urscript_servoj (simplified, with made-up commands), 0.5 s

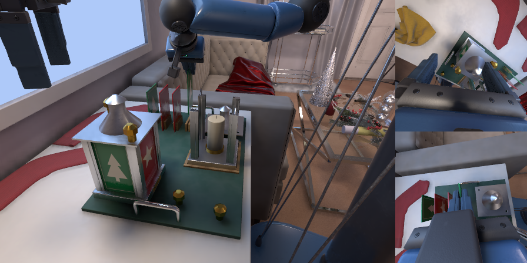R joints -13 4 93 -44 -111 103, 423 -283 992, -13 -69 -71, -98 19 0, 6. L joints -14 37 73 1 -108 -155, 630 73 1096, 3 -2 -100, 18 -98 3, 94. Torso joints 845. Base. Camera 439 402 1179, -5 -86 -51, -100 6 0
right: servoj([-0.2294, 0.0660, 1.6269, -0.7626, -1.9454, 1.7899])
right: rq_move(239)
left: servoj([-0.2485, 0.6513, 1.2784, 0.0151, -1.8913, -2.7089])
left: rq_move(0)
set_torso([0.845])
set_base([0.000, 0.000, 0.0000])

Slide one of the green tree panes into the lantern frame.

right: servoj([-0.3497, -0.0995, 1.9252, -0.8155, -1.8751, 1.5115])
right: rq_move(255)
